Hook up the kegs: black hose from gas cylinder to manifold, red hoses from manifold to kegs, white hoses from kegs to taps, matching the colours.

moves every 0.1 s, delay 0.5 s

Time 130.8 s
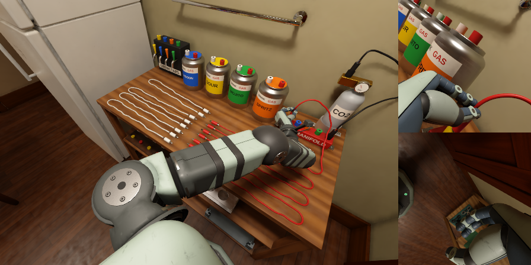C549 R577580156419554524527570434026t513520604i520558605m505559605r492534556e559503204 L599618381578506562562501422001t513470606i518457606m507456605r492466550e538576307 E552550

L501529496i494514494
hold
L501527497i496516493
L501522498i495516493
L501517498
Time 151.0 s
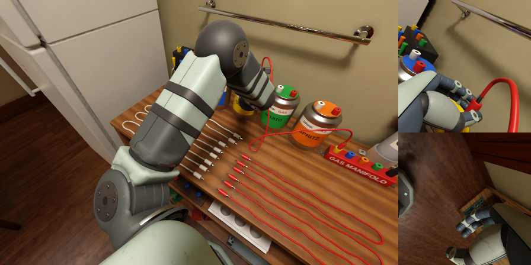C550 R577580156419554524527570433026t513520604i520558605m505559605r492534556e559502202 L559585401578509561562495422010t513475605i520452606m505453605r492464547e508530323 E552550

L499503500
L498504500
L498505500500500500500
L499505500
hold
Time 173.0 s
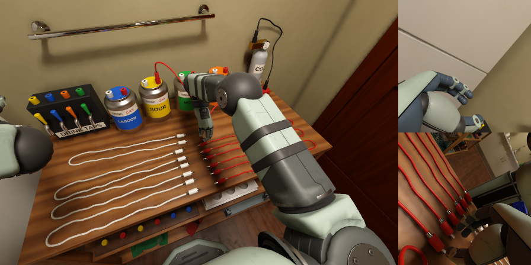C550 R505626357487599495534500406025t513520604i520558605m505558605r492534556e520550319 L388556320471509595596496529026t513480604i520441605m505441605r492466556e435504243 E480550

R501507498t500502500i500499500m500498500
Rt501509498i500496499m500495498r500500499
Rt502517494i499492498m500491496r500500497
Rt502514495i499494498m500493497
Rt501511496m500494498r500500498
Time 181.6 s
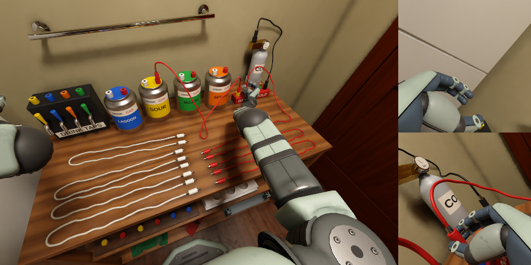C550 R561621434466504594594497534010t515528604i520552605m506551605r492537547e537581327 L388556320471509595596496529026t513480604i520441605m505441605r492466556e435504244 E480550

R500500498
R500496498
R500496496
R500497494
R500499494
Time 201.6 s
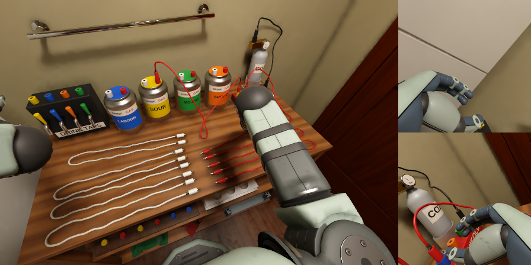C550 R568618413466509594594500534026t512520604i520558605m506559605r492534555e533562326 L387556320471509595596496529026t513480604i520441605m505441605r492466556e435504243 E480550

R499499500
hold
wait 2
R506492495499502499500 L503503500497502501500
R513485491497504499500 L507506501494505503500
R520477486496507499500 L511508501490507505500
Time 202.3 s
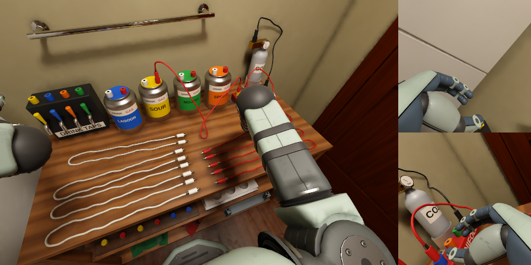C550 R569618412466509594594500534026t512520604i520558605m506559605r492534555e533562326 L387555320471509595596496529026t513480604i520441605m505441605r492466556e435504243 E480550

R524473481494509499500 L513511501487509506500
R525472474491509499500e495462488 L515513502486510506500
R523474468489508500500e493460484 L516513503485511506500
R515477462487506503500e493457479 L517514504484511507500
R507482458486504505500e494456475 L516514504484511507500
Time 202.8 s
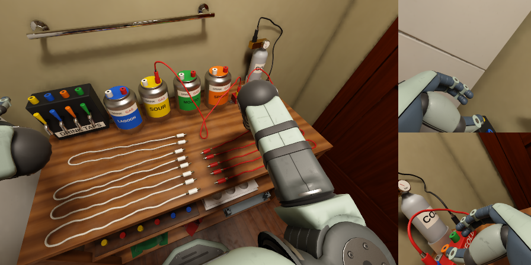C550 R572615409470512595595500531026t512520604i520558605m506559605r492534555e533558325 L389557321475514596597501525026t513480604i520441605m505441605r492466556e435504242 E480550

R497487460487500506500 L516514504485511507500
R490493466489497506500 L517514504485511507500
R488497474492496505500 L518514505484511507500
R491499481494497503500 L517514505484511507500
R495499490 L517514505485511507500
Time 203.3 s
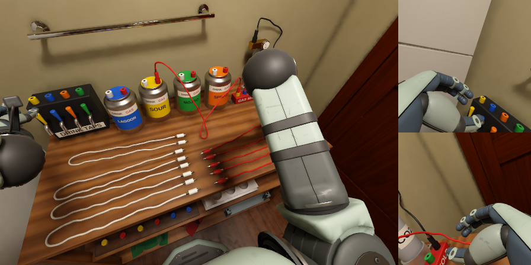C550 R583603394482529594598506517026t512520604i520558605m506559605r492534555e531539318 L398566323489538592599516505026t513480604i520441605m505441605r492466556e432503239 E480550

R498499496499499501500 L517514505485511507500
L517514505485511507500
L517514505485511507500
L518514504484511507500
L518514505484510507500
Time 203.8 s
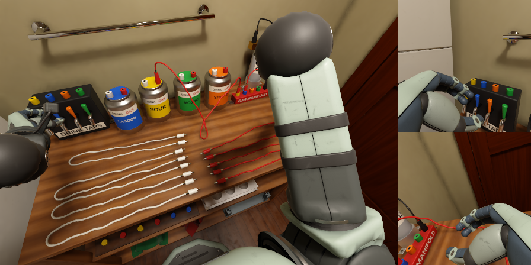C550 R579601380476542588597517519026t512520604i520558605m506559605r492534555e531523307 L407574325500561579594527480026t513480604i520441605m505441605r492466556e429503238 E480550

L518514505485510507500
L518514505485511506500
L516513504486510506500
L513511504488509505500
L510508503491507504500
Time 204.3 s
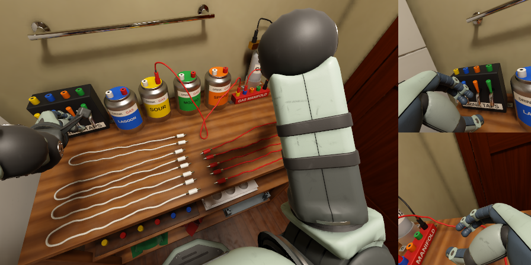C550 R578601380475542587597517519026t512520604i520558605m506559605r492534555e531522307 L416583328504581558584529454026t513480604i520441605m505441605r492466556e429504239 E480550

L508506502493505503500
L505503500
hold
hold
hold
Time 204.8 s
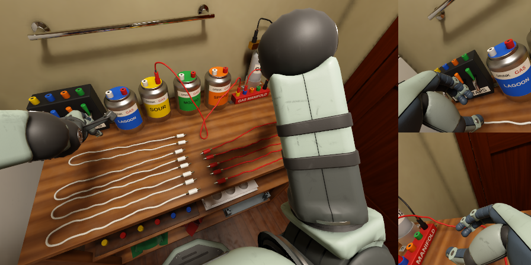C550 R578601380475542587597518519026t512520604i520558605m506559605r492534555e531522307 L424590330503593536572523434026t513480604i520441605m505441605r492466556e433505244 E480550

L499499499500500500500 B499497500
B498489500
B496478500
B494466500
B492455499
B491447499
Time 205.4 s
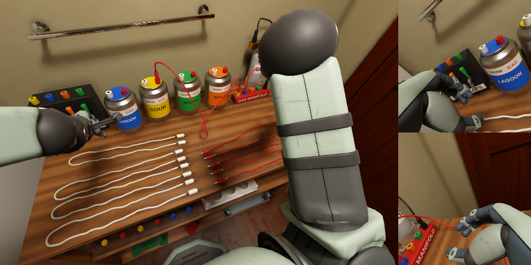C550 R578601380475542587597518519026t512520604i520558605m506559605r492534555e531522306 L426591330502595532569522431026t513480604i520441605m505441605r492466556e434505246 E480550

B490441499
B489437499
B488436499
B488436499
R500499499 B489439500
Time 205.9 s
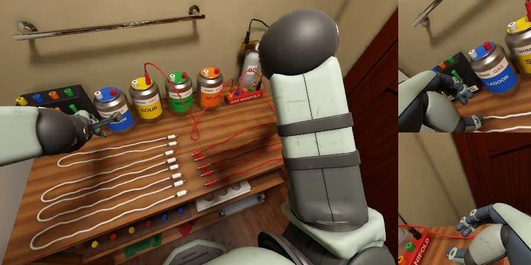C550 R579601380475542587597517519026t512520604i520558605m506559605r492534555e533522307 L427591330502595532569521431026t513480604i520441605m505441605r492466556e435505246 E480550

B490444500
B492452499
B493461499
B495472500
B497484500
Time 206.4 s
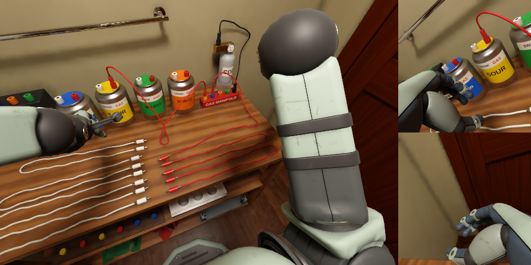C550 R578602379475542587597518519026t512520604i520558605m506559605r492534555e531522306 L426591330502595532569522431026t513480604i520441605m505441605r492466556e434505246 E480550

hold
hold
hold
hold
hold
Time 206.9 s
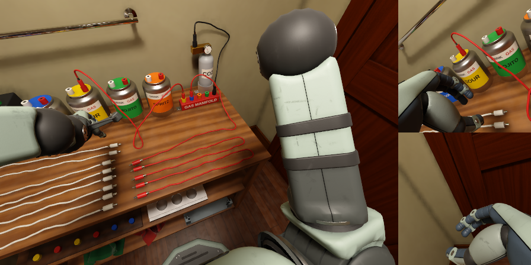C550 R578602379475542587596518519026t512520604i520558605m506559605r492534555e530522306 L425591330502595531569522431026t513480604i520441605m505441605r492466556e432505246 E480550

hold
hold
hold
E501500
E514500
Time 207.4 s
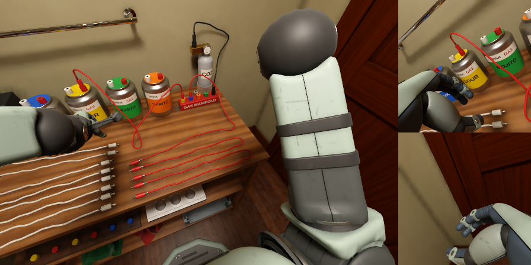C550 R579601380475542587597517519026t512520604i520558605m506559605r492534555e532522307 L426592330502595531569521431026t513480604i520441605m505441605r492466556e434505246 E480550

E542500
E575500
E601500
E609500
E596500
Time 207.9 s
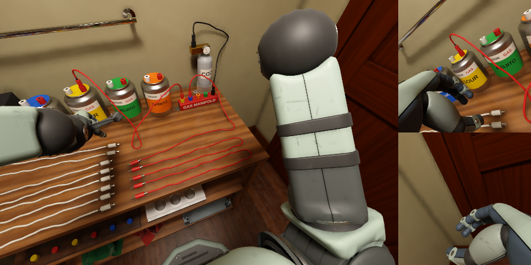C550 R579601380475542587597518519026t512520604i520558605m506559605r492534555e531522307 L426591330502595532569522431026t513480604i520441605m505441605r492466556e434505246 E480550

E566500
hold
hold
hold
hold
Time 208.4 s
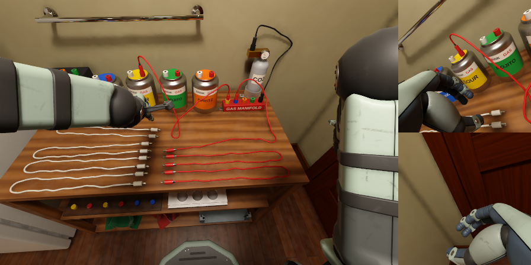C550 R626601341508542591597518483026t512520604i520558605m506559605r492534555e556522290 L466591350513595529540522411026t513480604i520441605m505441605r492466556e443505269 E501550

hold
hold
L503498498499502503500
L508497496497505506500
L511497495495507508500
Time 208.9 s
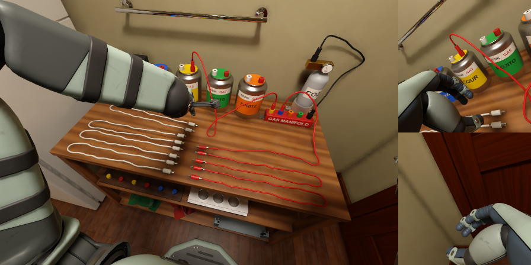C550 R648601310528542586591518462026t512520604i520558605m506559605r492534555e568522276 L494591354519595525518522404026t513480604i520441605m505441605r492466556e453505280 E514550

L513499495494507509500
L519505493495506508500
L524513490496504506500
L518527492496504507500
L510540496496506508500
L503548499495507508500
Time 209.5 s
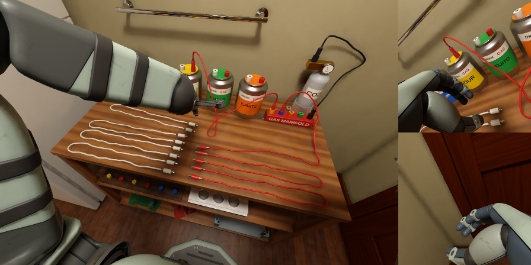C550 R648601310528542586591518462026t512520604i520558605m506559605r492534555e568522276 L497591353514597520511519402026t513480604i520441605m505441605r492466556e455505280 E514550

L500548500495506508500
L499545499495506508500
L499539499495505508500
L499529499497504506500
L498521499498503504500
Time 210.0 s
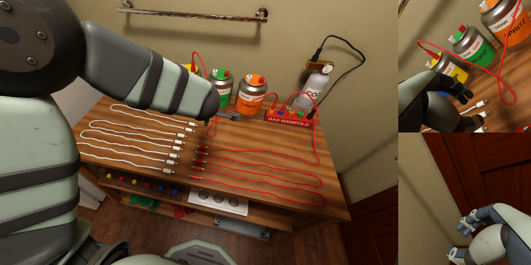C550 R648602310528542586591518462026t512520604i520558605m506559605r492534555e567522276 L505602350501599511499511401026t513480604i520441605m505441605r492466556e467509284 E514550

L498511499499502502500
hold
L499500499
hold
L499500500t500499500i500502500m500501500
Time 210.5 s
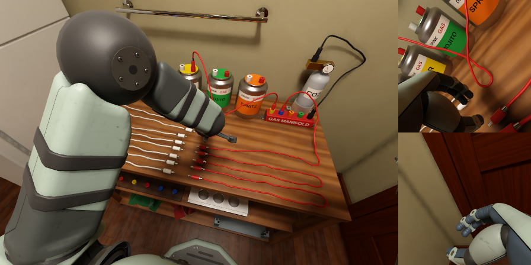C550 R648602310528542586591518462026t512520604i520558605m506559605r492534555e567522276 L505623349488599503489501401026t513480604i520441605m505441605r492466556e476520293 E514550

L498506501500500498500t500498500i500501500
L496513501499500496500t501491498i500505499m500504499r500500499
L495521502499500494500t500498500i500501500m500502500r499500500
L495526502499499494500t500495499i500503499m500503499r500500499
L496526501500499496500t501488497i499507498m500506498r500500498
L497520500500500498500t500501500i500500501m500500501r501500500
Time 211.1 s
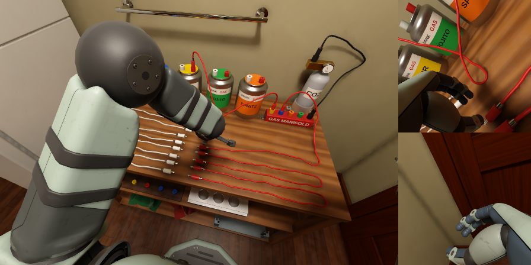C550 R648601310528542586591518462026t512520604i520558605m506559605r492534555e567522276 L505626349486599502487500401026t513480604i520442605m505441605r492466556e478522295 E514550

L499514499t500495499i500502500m500503500r500500499
L499509500t499509502i501495501m500497501r500500501
Lt499508502
Lt500509503m500497501
L500502501t500504501r500500501
